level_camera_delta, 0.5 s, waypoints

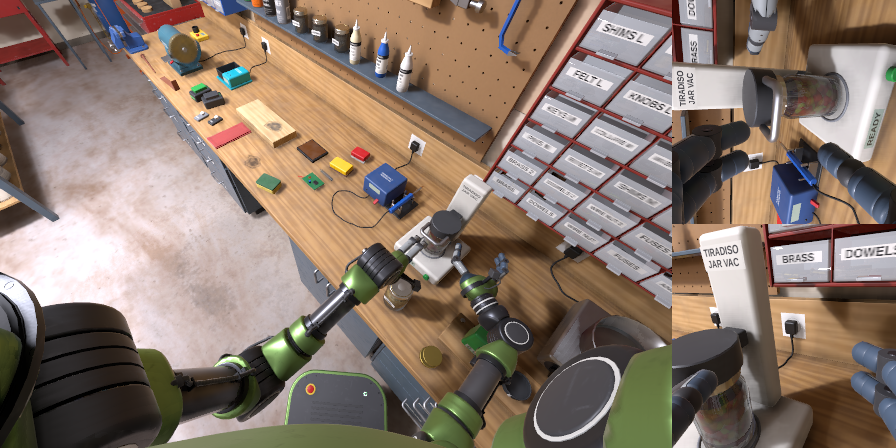R 409 699 358, 35 14 93, 94 0 -35, 96, tips 0 -57 145, 12 56 147, -12 56 147. L 221 691 360, 68 42 60, -31 91 -28, 48, tips 0 33 145, 12 -32 147, -12 -32 146. Camera 919, 0 84 55, 100 0 0

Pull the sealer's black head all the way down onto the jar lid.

R500501501500500500500t500500500i500500500m500500500 L494496496500500500500t500500500i500500500m500500500
